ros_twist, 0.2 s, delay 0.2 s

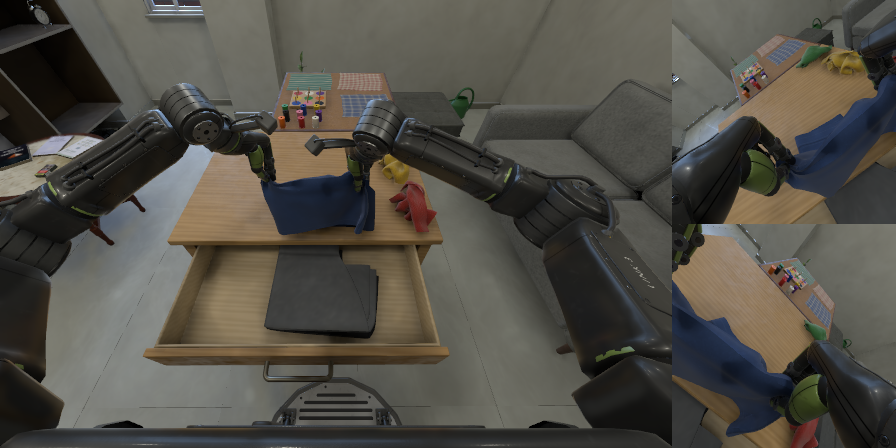R 563 -47 945, 2 -6 -100, 99 14 1, 3, tips 16 28 124, 21 47 125, 3 45 125, -12 46 122, -28 87 110. L 551 156 969, -3 -13 -99, -99 14 1, 0, tips 10 -42 121, 22 -49 125, 4 -61 123, -12 -56 120, -28 -86 110. Base. Head 0 50. Camera 101 1 1336, 64 0 -77, 0 -100 0

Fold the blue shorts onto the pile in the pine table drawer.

right_twist: {linear: {x: -0.060, y: -0.004, z: -0.024}, angular: {x: 0.00, y: 0.00, z: 0.00}}
right_gripper: {position: 0.000}
right_thumb: {thumb_x: 0.000, thumb_y: 0.000, thumb_z: 0.000}
right_index: {index_x: 0.000, index_y: 0.000, index_z: 0.000}
right_middle: {middle_x: 0.000, middle_y: 0.000, middle_z: 0.000}
right_ring: {ring_x: 0.000, ring_y: 0.000, ring_z: 0.000}
right_little: {little_x: 0.000, little_y: 0.000, little_z: 0.000}
left_twist: {linear: {x: -0.063, y: -0.003, z: -0.019}, angular: {x: 0.00, y: 0.00, z: 0.00}}
left_gripper: {position: 0.000}
left_thumb: {thumb_x: 0.000, thumb_y: 0.000, thumb_z: 0.000}
left_index: {index_x: 0.000, index_y: 0.000, index_z: 0.000}
left_middle: {middle_x: 0.000, middle_y: 0.000, middle_z: 0.000}
left_ring: {ring_x: 0.000, ring_y: 0.000, ring_z: 0.000}
left_little: {little_x: 0.000, little_y: 0.000, little_z: 0.000}
cmd_vel: {linear: {x: 0.000, y: 0.000}, angular: {z: 0.00}}
head: {pan: 0.00, tilt: 0.00}
